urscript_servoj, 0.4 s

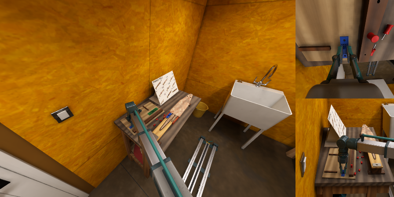R joints -66 89 154 154 0 -89 71, 363 703 32, 0 0 -100, -9 -100 0, 11. Torso joints 646. Base. Camera 20 226 788, 60 51 -62, 65 -76 0
servoj([-1.1524, 1.5499, 0.154, 0.154, -0.0006, -1.5487, 1.2376])
rq_move(225)
set_torso([0.646])
set_base([0.000, 0.000, 0.0000])

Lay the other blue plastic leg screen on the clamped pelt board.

servoj([-1.1524, 1.5632, 0.154, 0.154, -0.0006, -1.5620, 1.2377])
rq_move(255)
